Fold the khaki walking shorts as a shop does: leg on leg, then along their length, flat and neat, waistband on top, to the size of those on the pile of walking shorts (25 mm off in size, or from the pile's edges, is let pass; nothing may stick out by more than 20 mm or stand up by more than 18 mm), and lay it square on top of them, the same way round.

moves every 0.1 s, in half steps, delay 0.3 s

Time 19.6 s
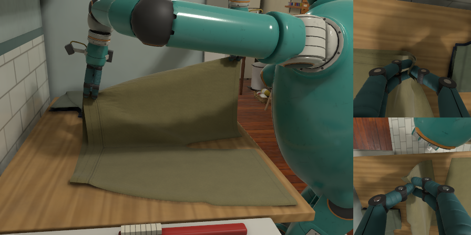C519 R545546518499600510512510401000t500496641i512506644m488507645e587458566 L441570490478597507487490599000t500505641i512493644m488492644e491515421

R494498511500498500500 L495500504501498502500 B494506495
R493498514500498500500 L496500506 B493507494
R492500515500498500500 L494500507500498500500 B492507494
R492500515500498500500 L492500506500496500500 B492507494
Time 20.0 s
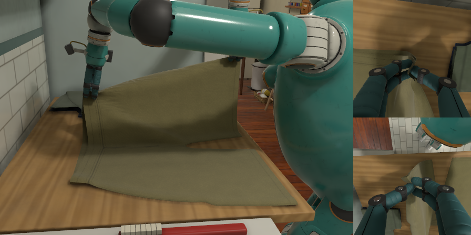C519 R545546518499600510513510401000t500496641i512506644m488507645e588458566 L441570490478597507487490599000t500505641i512493644m488492644e491515421

R492500517500498500500 L493498508500496500500 B491508493
R491500519500496500500 L493500508 B491509493
R489500518 L493502508500498500500 B490510492
R489498518500496500500 L493500508500496500500 B490510492
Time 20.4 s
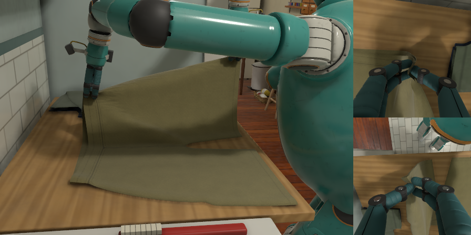C519 R545546518499600510513510401000t500496641i512506644m488507645e591459564 L441570490478597508487489599000t500505641i512493644m488492644e490516421

R490500520 L493500508498496501500 B489510492
R489500523501496502500 L491498509498496501500 B489510492
R489500523 L492500511500496500500 B488511491
R489498523500496500500 L492500511 B488511490
